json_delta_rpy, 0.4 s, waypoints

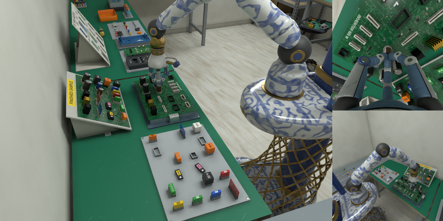R 540 -201 77, 1 0 -100, 91 41 1, 3, tips 0 -9 146, 9 5 147, -8 4 147. Base. Camera 632 792 697, -10 -78 -62, -99 14 -2

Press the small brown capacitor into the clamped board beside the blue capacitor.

{"arm": {"position": {"x": 0.0, "y": 0.0, "z": -14.0}, "rotation": {"roll": -0.2, "pitch": 0.1, "yaw": 0.0}, "grip": 0.00, "thumb": {"thumb_x": 0.0, "thumb_y": 2.8, "thumb_z": 0.0}, "index": {"index_x": -4.2, "index_y": -3.2, "index_z": -1.6}, "middle": {"middle_x": 4.5, "middle_y": -2.7, "middle_z": -1.7}}, "base": {"forward": 0.8, "left": 0.3, "turn_left": 0.0}}
